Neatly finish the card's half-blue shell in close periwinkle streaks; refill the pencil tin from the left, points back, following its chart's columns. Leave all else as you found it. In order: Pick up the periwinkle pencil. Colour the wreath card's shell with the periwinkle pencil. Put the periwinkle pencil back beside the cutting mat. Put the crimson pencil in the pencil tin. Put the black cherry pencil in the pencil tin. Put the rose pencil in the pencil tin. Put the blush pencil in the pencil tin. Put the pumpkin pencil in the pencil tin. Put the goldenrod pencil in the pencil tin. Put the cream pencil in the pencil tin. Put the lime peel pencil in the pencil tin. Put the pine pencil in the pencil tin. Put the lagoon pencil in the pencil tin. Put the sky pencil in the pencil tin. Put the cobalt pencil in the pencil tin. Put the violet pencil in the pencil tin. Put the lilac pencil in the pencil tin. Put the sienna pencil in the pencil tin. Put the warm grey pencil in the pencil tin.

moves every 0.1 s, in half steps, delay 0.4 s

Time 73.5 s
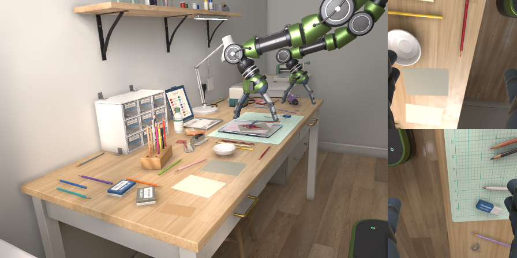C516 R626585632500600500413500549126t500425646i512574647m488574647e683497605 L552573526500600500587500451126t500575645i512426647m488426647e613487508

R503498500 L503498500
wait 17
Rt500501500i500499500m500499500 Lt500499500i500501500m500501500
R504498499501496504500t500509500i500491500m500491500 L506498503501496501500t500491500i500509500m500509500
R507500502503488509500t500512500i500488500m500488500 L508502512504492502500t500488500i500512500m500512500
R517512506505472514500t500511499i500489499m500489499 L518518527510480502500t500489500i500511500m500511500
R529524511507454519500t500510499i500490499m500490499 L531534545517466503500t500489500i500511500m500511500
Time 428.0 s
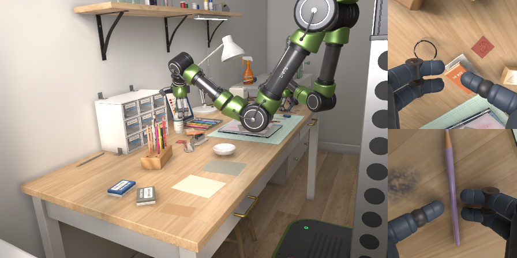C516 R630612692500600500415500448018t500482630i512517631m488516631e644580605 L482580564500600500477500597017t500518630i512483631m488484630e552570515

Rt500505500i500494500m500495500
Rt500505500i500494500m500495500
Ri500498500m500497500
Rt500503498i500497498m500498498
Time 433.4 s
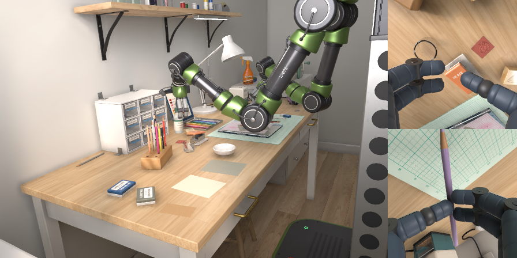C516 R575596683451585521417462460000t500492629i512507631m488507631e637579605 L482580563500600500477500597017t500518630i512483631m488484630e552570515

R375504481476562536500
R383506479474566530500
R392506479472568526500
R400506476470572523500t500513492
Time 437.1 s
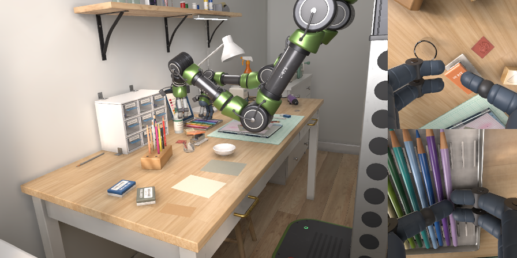C516 R510611662500600500554500584000t500492629i512507631m488507631e591549629 L482580563500600500477500597017t500518630i512483631m488484630e552570515

R501494499t500496500i500504500m500504500
R501494499t500494500i500507500m500507500
Rt500495500
R503496497
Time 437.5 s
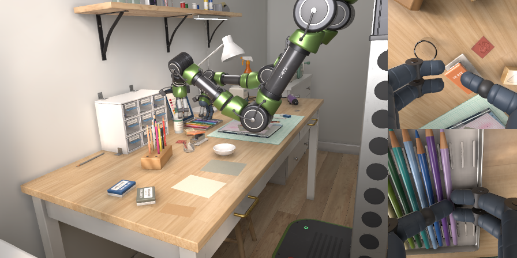C516 R510611662500600500554500584000t500492629i512507631m488507631e591549629 L482580563500600500477500597017t500518630i512483631m488484630e552570515

Ri500502499
hold
hold
hold
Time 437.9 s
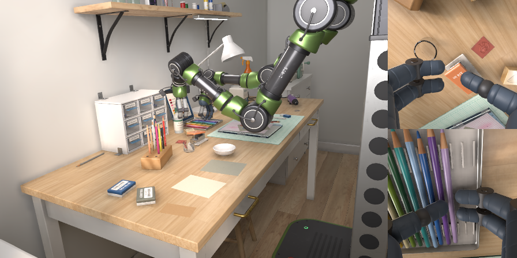C516 R510611662500600500554500584011t500486629i512513631m488513631e591549629 L482580563500600500477500597017t500518630i512483631m488484630e552570515

hold
hold
R502490496501502501500
R503482489503506503500t500498500i500502500m500502499
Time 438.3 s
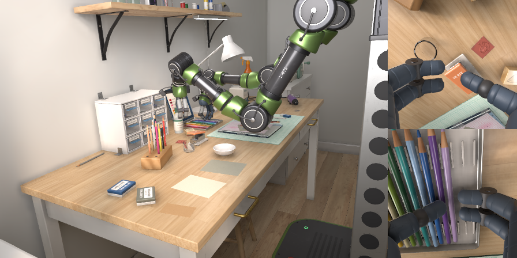C516 R510610662500600500554500584013t500485629i512515630m488514631e591550629 L482580563500600500477500597017t500518630i512483631m488484630e552570515

R512470478508516503500
R523464467513528505500t500498500m500502500
R549464464518542508500
R576466469521556510500
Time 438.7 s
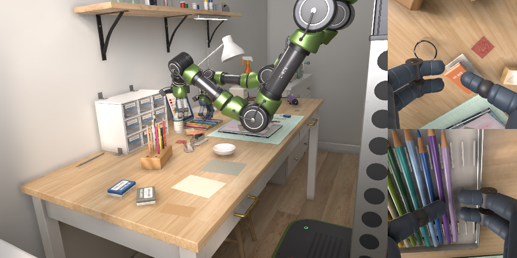C516 R510610662500600500554500584013t500485629i512515630m488514631e592551628 L482580563500600500477500597017t500518630i512483631m488484630e552570515

R606472490521566513500
R628478510521570513500
R643488538517570512500
R650494559512568510500
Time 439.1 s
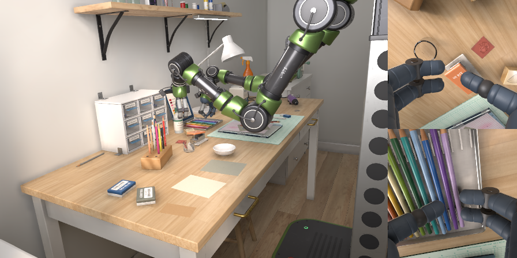C516 R514605657498600508568496574017t500483630i512516630m488516631e603563619 L482580563500600500477500597017t500518630i512483631m488484630e552570515

R649498576507564507500
R646500587504558504500
R643502596500554503500
R640502601496550501500
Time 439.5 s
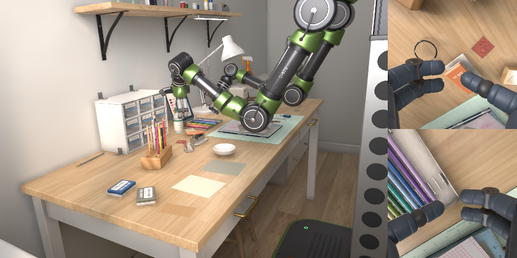C516 R535601660496598520591495542017t500482630i512516630m488516631e623575609 L482580563500600500477500597017t500518630i512483631m488484630e552570515

R636502608493548501500
R633500614490546501500
R629500618490542501500
R626498621487540501500
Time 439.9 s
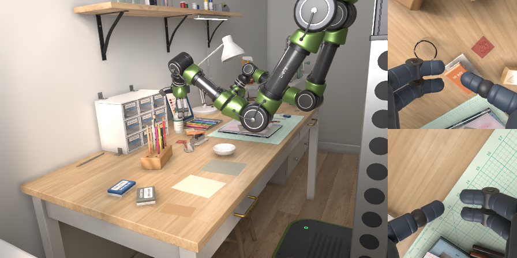C516 R559602675499597522600498509017t500482630i512516630m488516631e634579607 L482580563500600500477500597017t500518630i512483631m488484630e552570515

R623496623489538503500
R621496628487536504500
R617496632489534505500
R614494634489530505500
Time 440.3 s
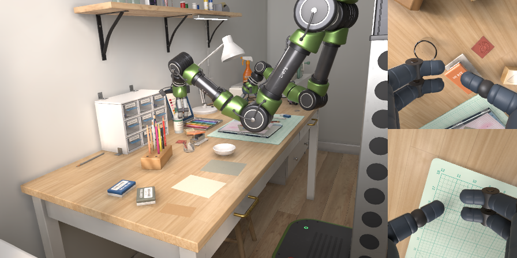C516 R580602694503599516599500483017t500482630i512516630m488516631e637578614 L482580563500600500477500597017t500518630i512483631m488484630e552570515

R610492636490528504500
R605492637491526505500
R600492637493522504500
R594494637496518504500
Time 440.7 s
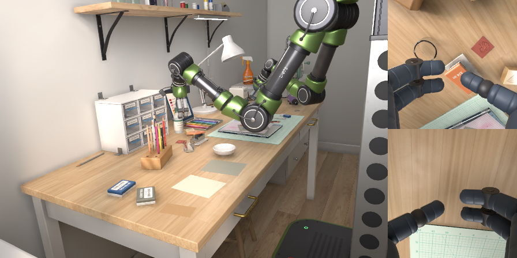C516 R600602715503600507593500464017t500482630i512516630m488516631e639572628 L482580564500600500477500597017t500518630i512483631m488484630e552570515

R583496628497512503500
R571500615
R553506593
R535512569
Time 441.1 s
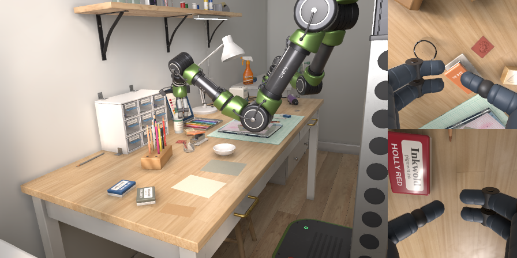C516 R617601738501600501587500451017t500482630i512516630m488516631e644561647 L482580564500600500477500597017t500518630i512483631m488484630e552570515

R520518542
R511518520
hold
R503504500
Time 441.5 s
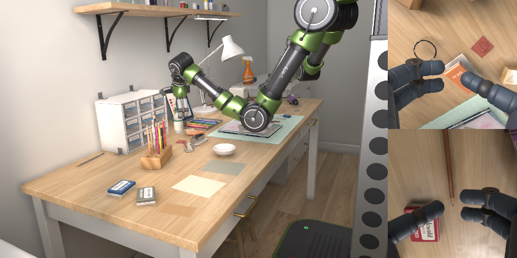C516 R628602757500600499585500447017t500482630i512516630m488516631e648546663 L482580564500600500477500597017t500518630i512483631m488484630e552570515

hold
hold
hold
hold
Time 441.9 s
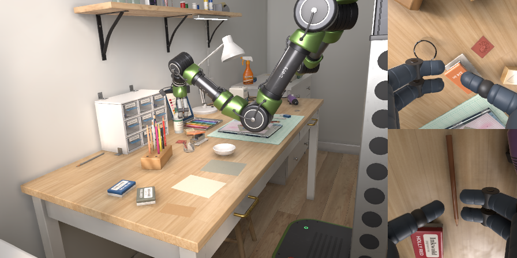C516 R630605761500600500585500447017t500482630i512516630m488516631e648542666 L482580564500600500477500597017t500518630i512483631m488484630e552570515

hold
hold
R499496496
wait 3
R499508496
R499520493
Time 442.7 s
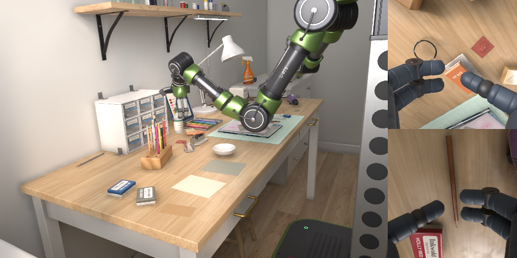C516 R630605761500600500585500447017t500482630i512516630m488516631e648543666 L482580564500600500477500597017t500518630i512483631m488484630e552570515

R499530493
R499532493
R500526494
R502518496
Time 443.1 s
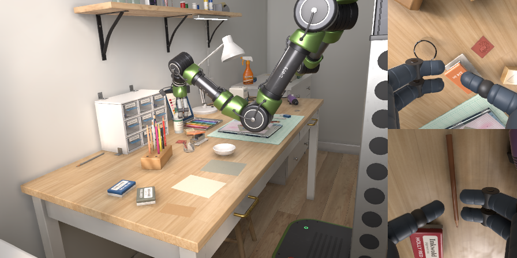C516 R630606761500600500585500447017t500482630i512516630m488516631e648543665 L482580564500600500477500597017t500518630i512483631m488484630e552570515

R502510496
R500504497
hold
hold
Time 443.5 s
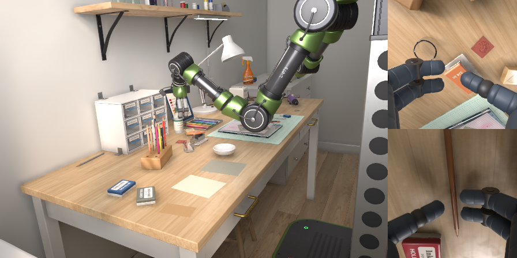C516 R630612760500600500585500447017t500482630i512516630m488516631e648543665 L482580564500600500477500597017t500518630i512483631m488484630e552570515

hold
Rt500504500i500496500m500496500
Rt500505500i500495500m500495500
Rt500505500m500495500
Rt500505500i500495500m500495500
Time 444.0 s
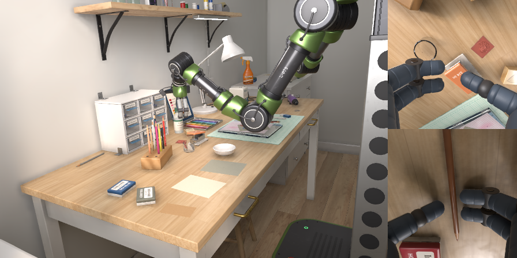C516 R630612760500600500585500447017t500482630i512516630m488516631e648543666 L482580564500600500477500597017t500518630i512483631m488484630e552570515

Rt500505500i500495500m500495500
Rt500505500i500495500m500495500
Rt500505500i500495500m500495500
R500500497t500502499i500499499m500498499
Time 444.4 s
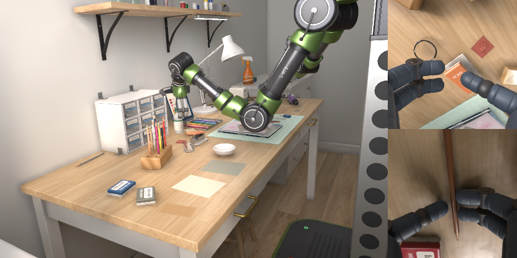C516 R630612760500600500585500447006t500488630i512511630m488511631e648543666 L482580564500600500477500597017t500518630i512483631m488484630e552570515

Rt500507494i500495496m500494495
R500502497500498500500t500512490i500490493m500490492
Rt500513490i500489493m500488492
Ri500488493
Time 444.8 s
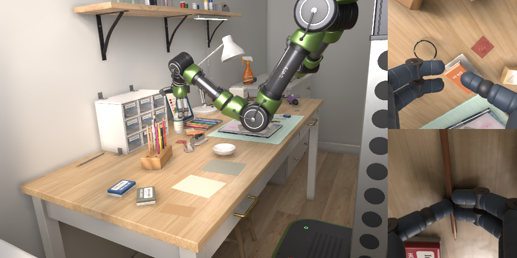C516 R630612760500600500585500447000t500492630i512508631m488508632e648543666 L482580564500600500477500597017t500518630i512483631m488484630e552570515

hold
hold
R500496497
R500492497
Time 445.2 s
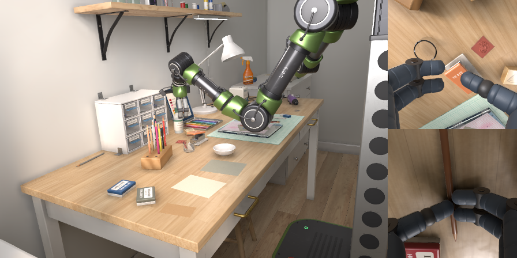C516 R630613760500600500585500448000t500493628i512508630m488508631e648542666 L482580564500600500477500597017t500518630i512483631m488484630e552570515

R502486496
R502480496
R502474496
R502468496
R502466493
R502466484
R498462463503496500500
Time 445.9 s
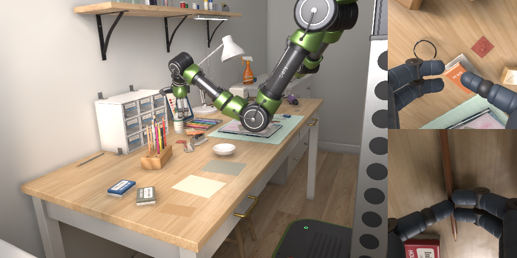C516 R630610760500600500585500448000t500493628i512508630m488508631e648543665 L482580564500600500477500597017t500518630i512483631m488484630e552570515

R487460437506490500500
R465458411516470496500
R442460395526450492500
R422464389536430488500
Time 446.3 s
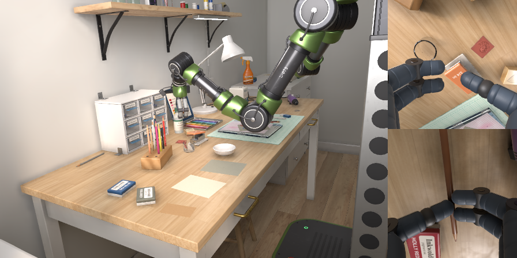C516 R630605758500600500586500448000t500493628i512508630m488508631e648547662 L482580564500600500477500597017t500518630i512483631m488484630e552570515

R409470390541418485500
R404478396544412483500
R398482401546412479500t500512492m500487492
R395486407546412476500
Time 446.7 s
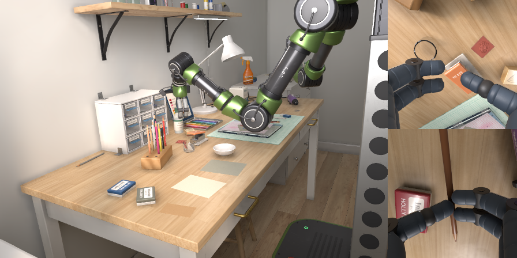C516 R622599744502599513595502469000t500493628i512508630m488508631e646562647 L482580564500600500477500597017t500518630i512483631m488484630e552570515

R392488410547412474500
R392492412547414471500
R390494414546416470500
R389496415546416467500
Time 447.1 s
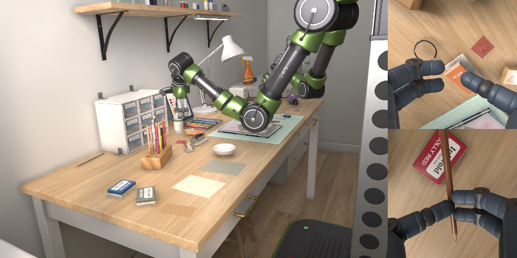C516 R606595728500592540598492518000t500493629i512508630m488508631e641572630 L482580564500600500477500597017t500518630i512483631m488484630e552570515

R389496418545416466500
R387496419543416464500
R385498422543418461500
R386498424542418460500
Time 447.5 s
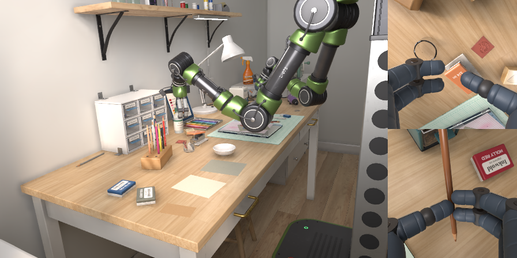C516 R588594714490579561576466556000t500492629i512508630m488508631e639577617 L482580564500600500477500597017t500518630i512483631m488484630e552570515

R386500426541418459500
R387500428538416456500
R389502429537416454500
R390502431535416450500
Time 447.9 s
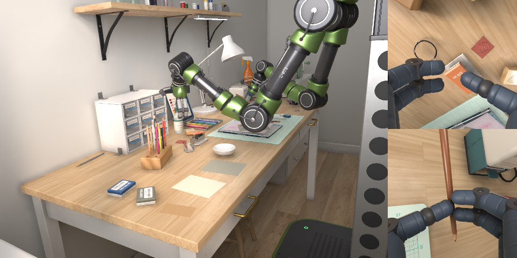C516 R568594701474566571534438571000t500492629i512508630m488508631e636578609 L482580563500600500477500597017t500518630i512483631m488484630e552570515

R393502434531416448500
R397502438527416447500
R402502441523414445500
R409502445520414445500
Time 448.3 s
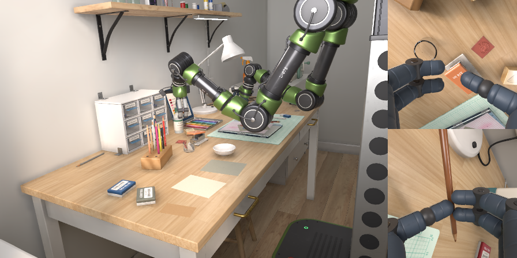C516 R549594690456560568483421559000t500492629i512508630m488508631e630578608 L482580563500600500477500597017t500518630i512483631m488484630e552570515

R415502448517414445500
R422504453511412445500
R428504456507412446500
R437506460501410446500
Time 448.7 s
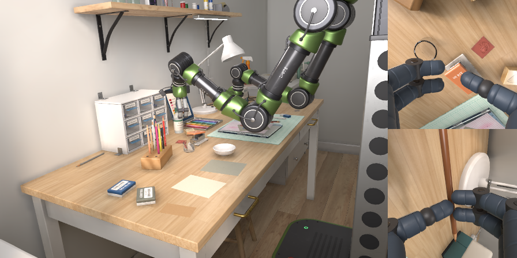C516 R532595679446566553437427527000t500492629i512508630m488508631e619574610 L482580563500600500477500597017t500518630i512483631m488484630e552570515

R443506463497410448500
R451508466493410449500
R458510468488410453500
R471514472486410456500
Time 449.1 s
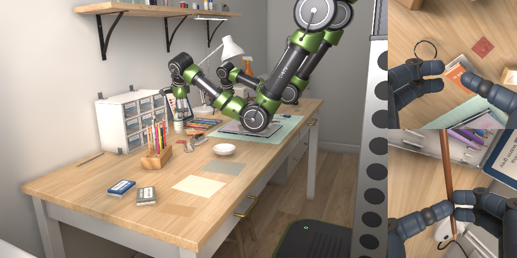C516 R520596671448580529415450484000t500492629i512508630m488508631e606567613 L482580563500600500477500597017t500518630i512483631m488484630e552570515

R479518475481414460500
R491522481482426467500
R499526487482440476500t500512492i500488492m500487491
R506528492486458483500
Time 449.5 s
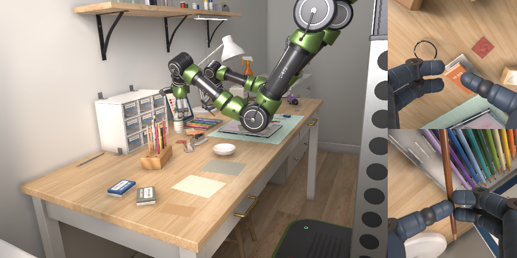C516 R512599666465594501423472443000t500492629i512508630m488508631e594558617 L482580563500600500477500597017t500518630i512483631m488484630e552570515

R507524496490474490500
R506516497
hold
hold
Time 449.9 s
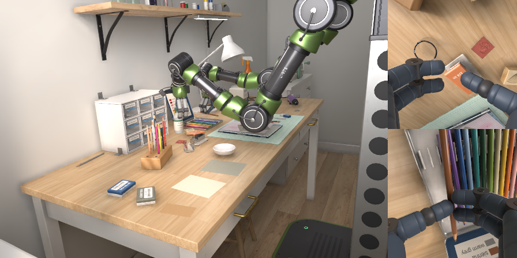C516 R511603663484597482445476420000t500492629i512508630m488508631e588551620 L482580563500600500477500597017t500518630i512483631m488484630e552570515

hold
hold
hold
R503500500
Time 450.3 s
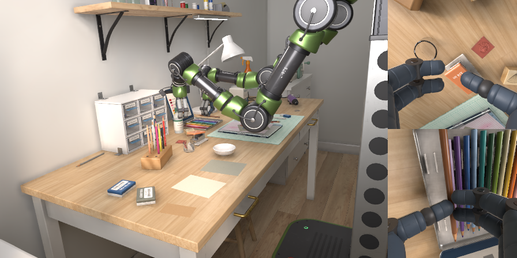C516 R512605662488597479448476418000t500492629i512508630m488508631e587550621 L482580563500600500477500597017t500518630i512483631m488484630e552570515

R504500502
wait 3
R499506501
R497514503
R496522504
R497524503
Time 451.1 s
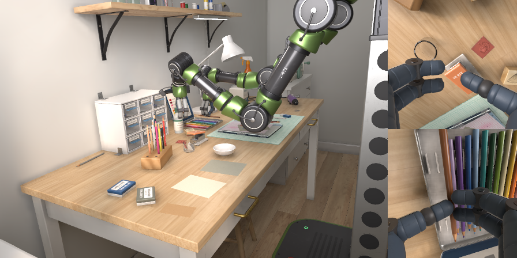C516 R512606663487597479448476418000t500492629i512508630m488508631e588550621 L482580563500600500477500597017t500518630i512483631m488484630e552570515

R500520503
R501514501
hold
R501504499
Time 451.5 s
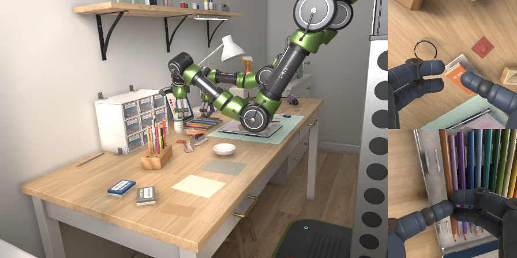C516 R511609663488597479448476418000t500492629i512508630m488508631e587549621 L482580563500600500477500597017t500518630i512483631m488484630e552570515

hold
Rt500509495i500491494m500490493
R501496499t500503498i500497498m500496497
R503494500t500499500i500501500m500501500
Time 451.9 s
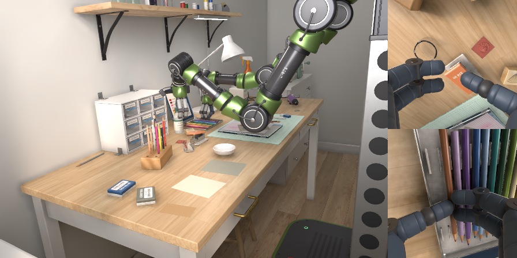C516 R511611664488597479448476418000t500492629i512508630m488508631e587549621 L482580563500600500477500597017t500518630i512483631m488484630e552570515

R503492500t500498500i500502500m500502500
Rt500496500i500505500m500504500
Rt500493500i500506500m500507500
R501496499m500505500
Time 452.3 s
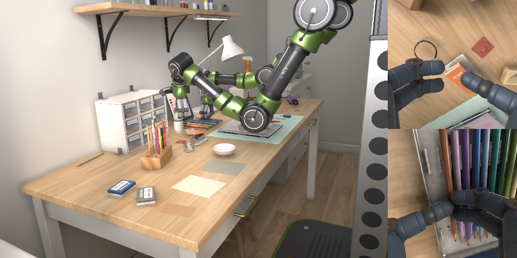C516 R511611663487597479448476418000t500492629i512507630m488507631e586549621 L482580563500600500477500597017t500518630i512483631m488484630e552570515

Ri500503501
hold
Rt500499501
hold
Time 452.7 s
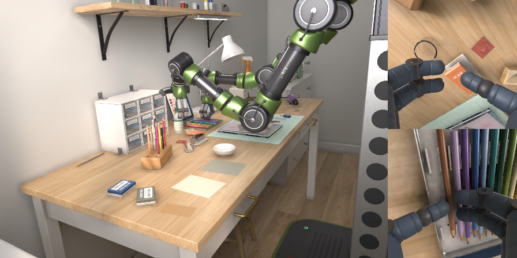C516 R511610664487597479448476418010t500486629i512513630m488513631e587549621 L482580563500600500477500597017t500518630i512483631m488484630e552570515

hold
R508486500501496499500 L503490500501500501500
R516476499506490497500t500498500i500503500m500503500 L503486500504500507500
R537464492513472493500 L504486499511500517500
R558460483520456489500 L506494497518500527500
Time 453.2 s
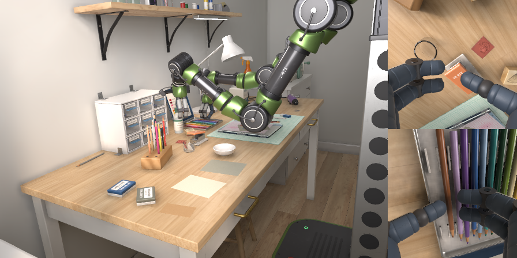C516 R511610664488597479448476418013t500484630i512514631m488514631e586549621 L482580563500600500477500597017t500518630i512483631m488484630e552570515

R581456472523436486500 L507500496523500539500
R596456464526424487500 L507500496529500545500
R599452464523422492500 L506498494527500543500
R593450470518426496500 L503498494522500535500
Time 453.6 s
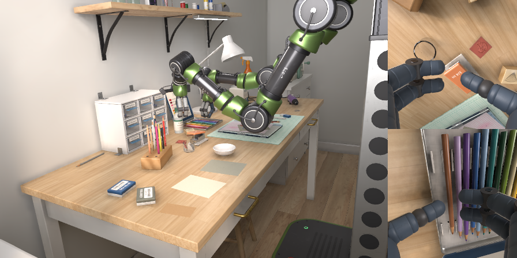C516 R514606663491598483455480413016t500483630i512516631m488516631e590554618 L482578564494600503477496597017t500518630i512483631m488484630e555572513

R577452482513438502500 L502504496514500523500
R560462493508450503500 L500512500510500513500
R537478501504468504500 L500512500
R523494503503480503500
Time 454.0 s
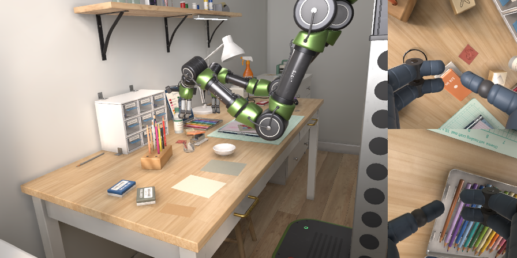C516 R529599658502600495494495400017t500482630i512517631m488517631e605568609 L482578563471594518480476595017t500518630i512483631m488484630e568578506

hold
R506502500500496500500
hold
hold
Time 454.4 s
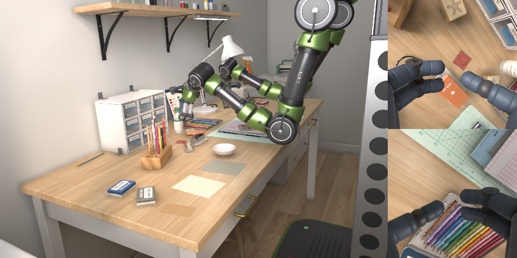C516 R538593657500600500521500402017t500482630i512517631m488517631e614573606 L482580563464591522482470594017t500518630i512483631m488484630e572579504

B500500499
B501503491
B502507475
B504512457
B506515443
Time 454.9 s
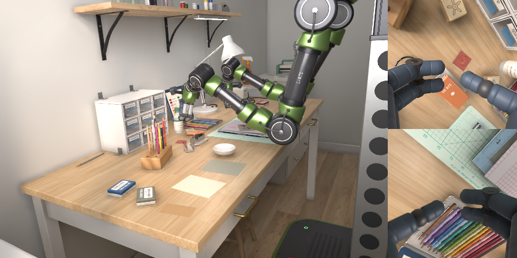C516 R539594657500600500523500403017t500482630i512517631m488517631e615573606 L481580563464591523482470594017t500518630i512483631m488484630e572579504

B507517435
B507517432
B506517436
B505514445
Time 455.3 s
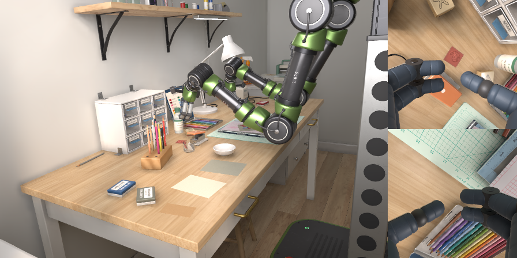C516 R548594663500600500515500401017t500482630i512517631m488517631e619573606 L482580575466591526491470595017t500518630i512483631m488484630e566579509

B503511460
B502506477
hold
hold
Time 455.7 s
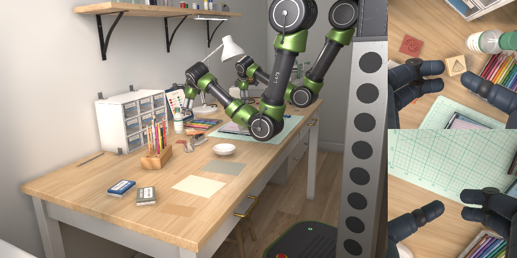C516 R568594674500600500496500400017t500482630i512517631m488517631e627573604 L487580599472591531509470595017t500518630i512483631m488484630e557579518

hold
hold
hold
L493490490499498499500
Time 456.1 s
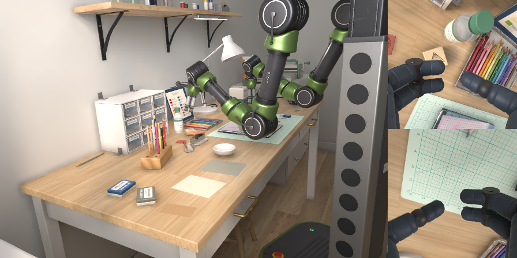C516 R575594676500600500490500401017t500482630i512517631m488517631e629573603 L489580606474591533514470594017t500518630i512483631m488484630e556579520

L484478480500494497500
L462464454499484493500
L440456428496474487500t500504500i500496500m500495500
L418448399496464482500t500512500i500488500m500487500
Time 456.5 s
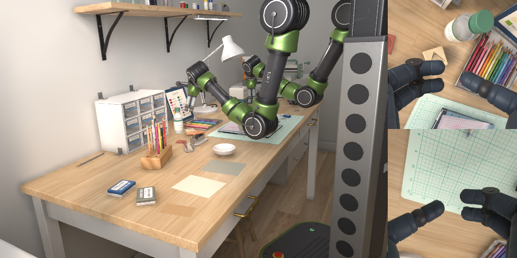C516 R575594676500600500490500401017t500482630i512517631m488517631e629573603 L489580606474591533514470594017t500518630i512483631m488484630e555579520

L407444379495458477500t500520507i500480507m500480507
L403442366495452474500t500522515i500477516m500477516
L405442359492448474500i500483514
L405444356492446474500
